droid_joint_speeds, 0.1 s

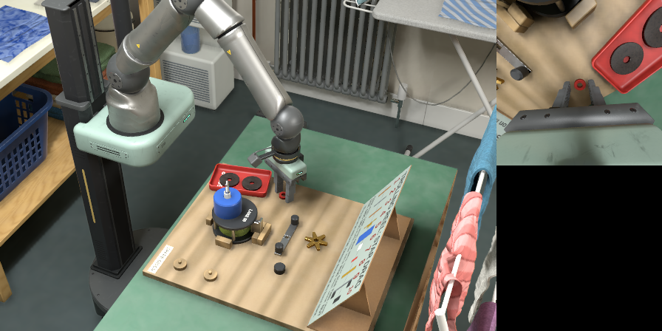R joints 8 34 -5 103 4 43 -74, 546 -106 30, 0 0 -100, -86 52 0, 34. Torso joints 527. Camera 992 -1269 1190, -32 69 -65, 91 42 -1

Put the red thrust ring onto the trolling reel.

[0.00, 0.00, 0.00, 0.00, 0.00, 0.00, 0.00, 0.83, 0.000]
